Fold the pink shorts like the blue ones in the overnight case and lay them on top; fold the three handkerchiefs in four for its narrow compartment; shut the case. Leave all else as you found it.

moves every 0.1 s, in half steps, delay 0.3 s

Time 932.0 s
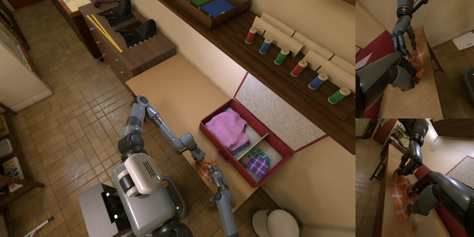C562 R559795304492591542483458589040t517519624i526575625m506575625r487540566e559717188 L535792328500600500417500556000t518457621i524443625m506448623r486457556e444717391

hold
R498502499
R493502494
R486502490
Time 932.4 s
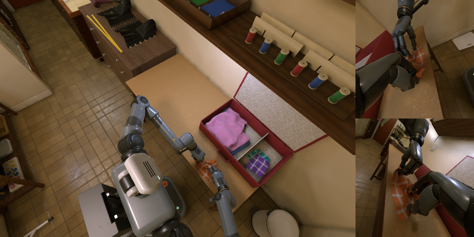C562 R558796304492591542483458589040t517519624i526575625m506575625r487540566e559717188 L535792328500600500417500556000t518457621i524443625m506448623r486457556e444717391

R485502487
R487500488
R487502488
R484502489
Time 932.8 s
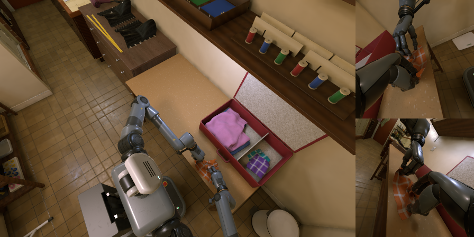C562 R557796303492591541483458589040t517519624i526575625m506575625r487540566e559716187 L535793329500600500417500556000t518457621i524443625m506448623r486457556e444717391

R484502489
R486502490
R486502490t500499500
R485502487
